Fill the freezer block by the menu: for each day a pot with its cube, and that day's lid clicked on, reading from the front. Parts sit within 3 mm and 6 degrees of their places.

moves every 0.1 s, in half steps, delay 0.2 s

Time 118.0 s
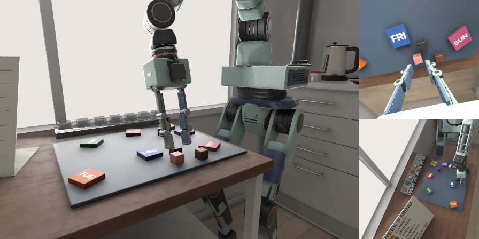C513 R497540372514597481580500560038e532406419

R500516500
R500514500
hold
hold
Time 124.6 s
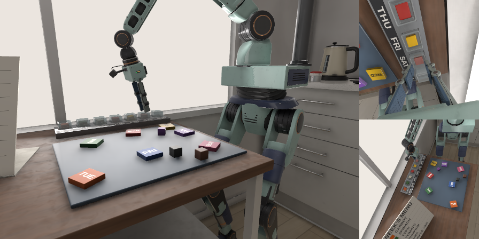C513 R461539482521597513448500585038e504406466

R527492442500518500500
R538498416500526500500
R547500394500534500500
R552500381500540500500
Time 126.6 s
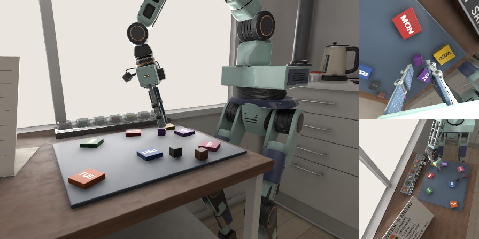C513 R484544430524597499505500600038e514403443

hold
R500502500
hold
hold
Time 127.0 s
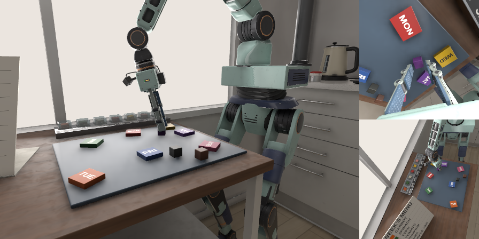C513 R483545430524597499505500600038e513405443

R500500500500500500462
hold
hold
hold
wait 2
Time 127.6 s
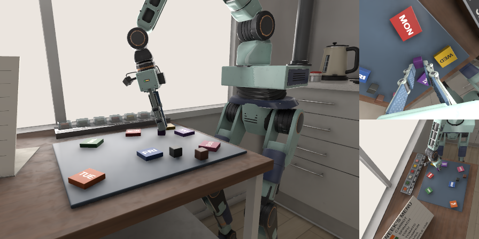C513 R483545430524597499505500600024e513405443

hold
hold
R500488500
R499474502500498500500
R499458513500496500500
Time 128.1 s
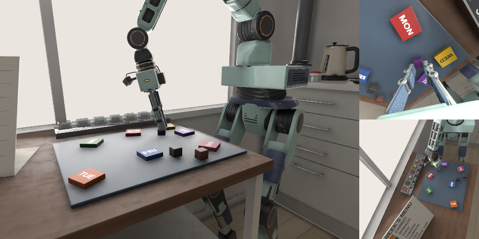C513 R483545430524597499505500600023e514404443

R495450526500492500500
R492450551501486498500
R488460575501480498500
R482478594500474500500
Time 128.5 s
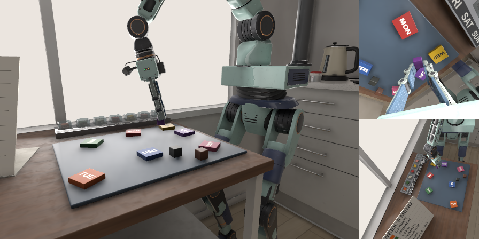C513 R483534436524597500498500600023e518397448

R482492605500468500500
R481498611501468498500
R481500611501468498500
R483500608502468501500
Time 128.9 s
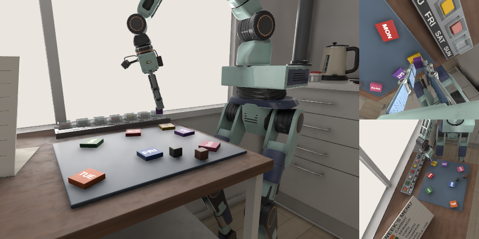C513 R479531459524597505476501597023e517395458

R483500606502468501500
R485504596502472501500
R486508579500478500500
R489508556502484501500
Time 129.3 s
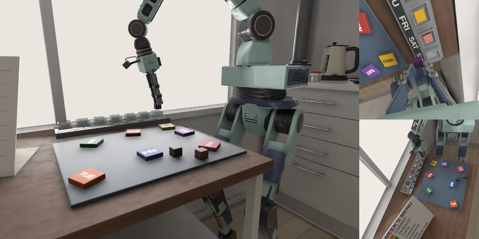C513 R475532482522597510455501589023e514396467

R493508532502492501500
R497508512502496501500
R499506502
hold
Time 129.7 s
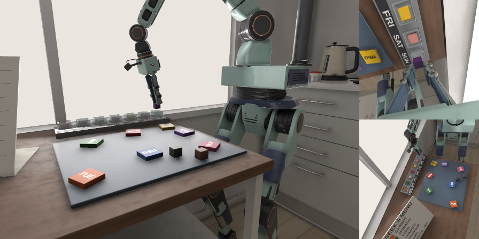C513 R474534490521597513448500585023e512397471

hold
R500500500
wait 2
R500508500
R500516500
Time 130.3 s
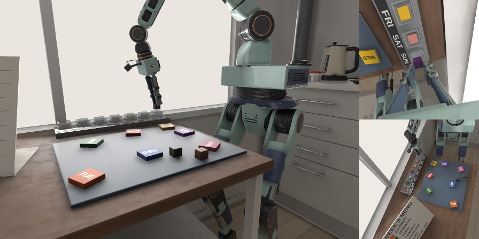C513 R474534490521597513447500585023e512397470

R500520500
R500522500
R500520500499500502500
R500516500
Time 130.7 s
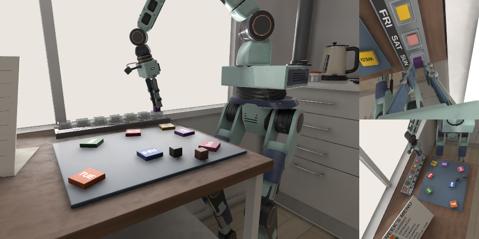C513 R474538490521597513448500585023e509400470

hold
R501502498
hold
R500500500
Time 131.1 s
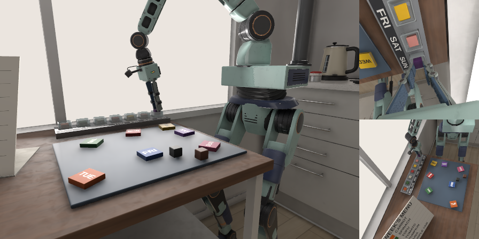C513 R474540490520597513448500585023e508401470

R499500502500500500510
R500500500500500500508
hold
hold
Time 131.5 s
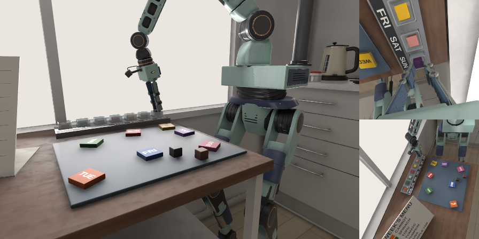C513 R474540490520597513448500585032e508401470

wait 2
R500496500
R499492502500500500468
R499492502498500504500
R499494502495500507500
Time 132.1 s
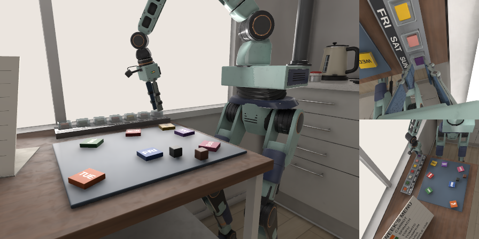C513 R474540490520597513448500585032e509400470

R500496500491500511500
R498498499489502517500
R497500501487500521500
R499500502487500521500
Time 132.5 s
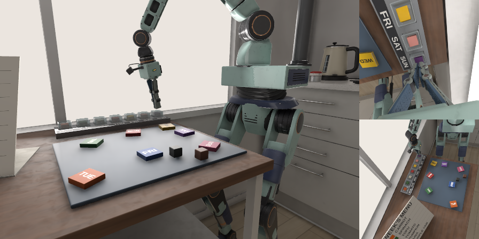C513 R474539490513599508448500585000e512396475

R499500502492500514500
R500498500494500508500
hold
hold
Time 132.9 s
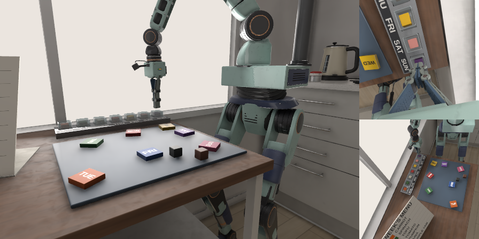C513 R473538491501600501447500585000e516393481

hold
hold
hold
R499510502
R499520502
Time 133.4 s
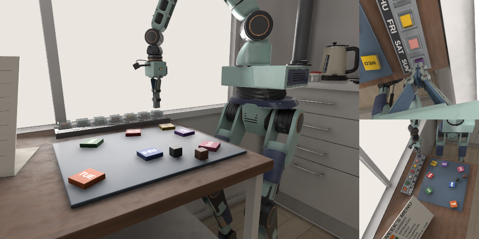C513 R473538491500600500448500585000e516393482

R500524500
R501520498
R500516500
R500512500
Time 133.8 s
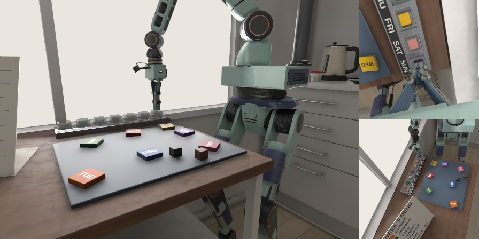C513 R473542491500600500448500585000e513396483

hold
R501504498
R502504494
R503504493
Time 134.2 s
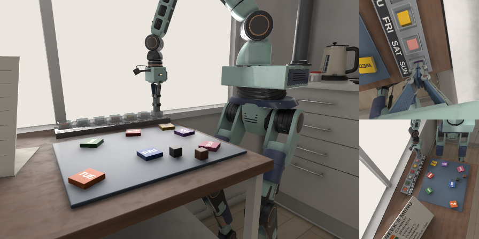C513 R473544491500600500448500585000e512397483

hold
R502502496
R502494496
R503484497500500500532
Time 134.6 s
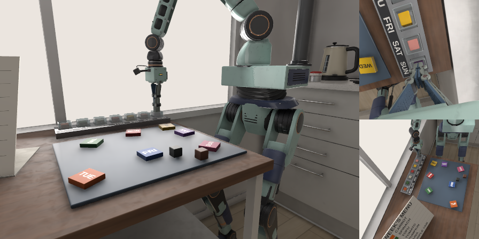C513 R473544490500600500448500585000e513396482

R502478501
R500480500
R498486499
R500494500
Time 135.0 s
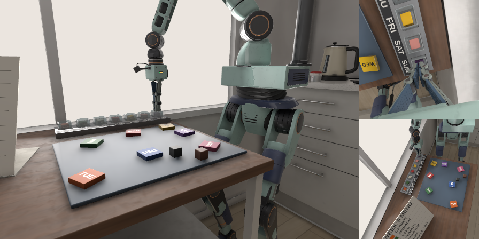C513 R474541490499600500448500585014e516394481

R499498502
hold
hold
hold
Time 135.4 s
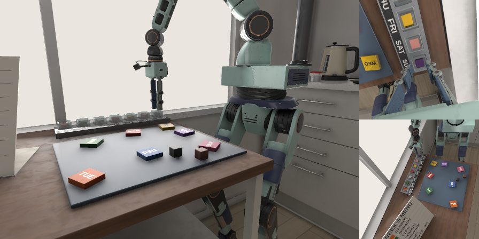C513 R474539490500600500448500585038e516393481

R500496500500500500523
R499492497
R497492488500502500500
R494496474499506502500
R487498449499510502500
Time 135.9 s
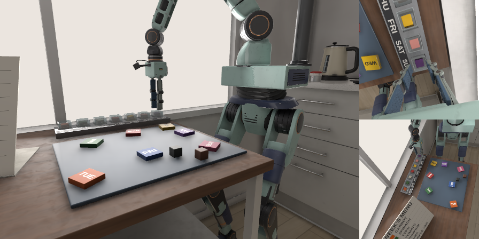C513 R474538490500600500448500585054e517393481

R482500425498514504500
R475500405498518506500
R474500398498522506500
R473500389498522506500
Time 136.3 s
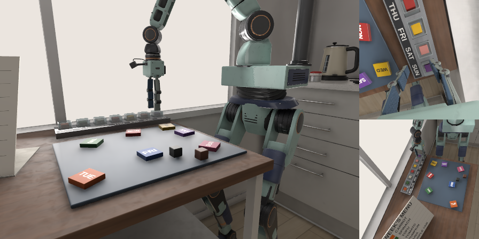C513 R470538476497600499456500590061e516393471

R473502389497522507500
R473508393497520507500
R475512396497520507500
R479514411498518506500
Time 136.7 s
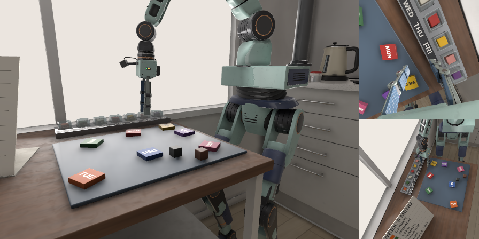C513 R464538452492600498472500596061e517396455

R483514428498514504500
R489510454498508504500
R495506476498504504500
R497502492499502502500
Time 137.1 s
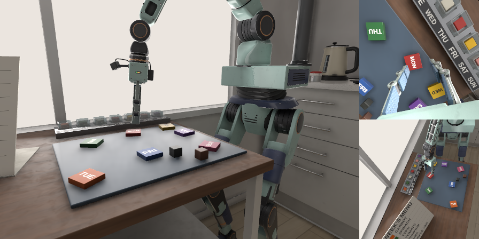C513 R460541434489599498484500599061e517400444

R499502497
hold
R500500500
hold
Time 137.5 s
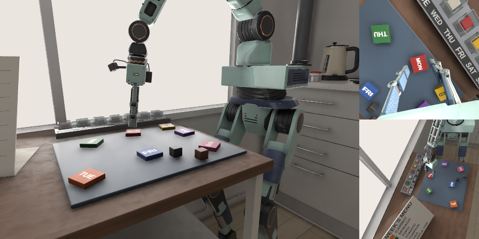C513 R459542432488599498485500599061e517401443

hold
R500510500
R498520499
R498528499
R500530500
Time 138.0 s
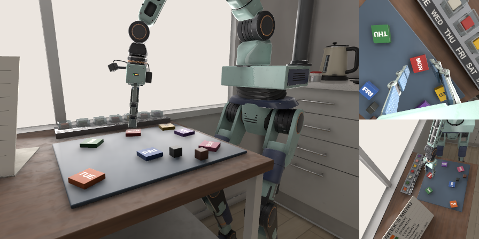C513 R459543432488599498485500599061e516402443

R500526500
R500518500
R500510500
hold
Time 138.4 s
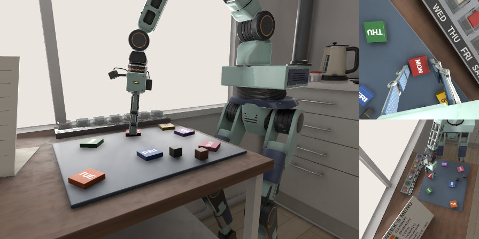C513 R459549432488599498485500599061e513406442

hold
hold
R500500500500500500460
R500500500500500500460
R500500500500500500460
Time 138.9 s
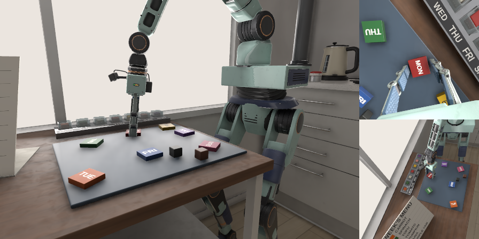C513 R459550432488599498485500599061e512406442

R500500500500500500460
R500500500500500500490
R500500500500500500490
R500500500500500500490
